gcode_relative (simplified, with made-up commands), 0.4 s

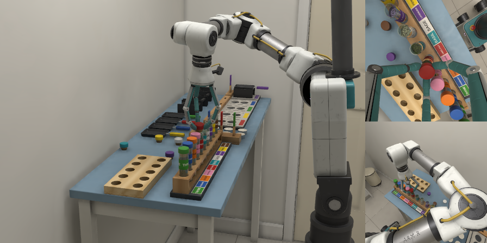R 429 -105 1009, 6 -11 -99, -44 89 -12, 24, tips 0 -17 197, 16 10 198, -16 10 199. Base. Camera 96 1334 1467, 25 -92 -29, -97 -26 0

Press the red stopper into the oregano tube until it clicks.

G91 G1 X1.0 Y-2.5 Z-14.2 A5.2 B2.5 C-0.4 S51.3
M100 (thumb) 0.0 -1.0 1.0
M100 (index) -0.8 1.3 -0.3
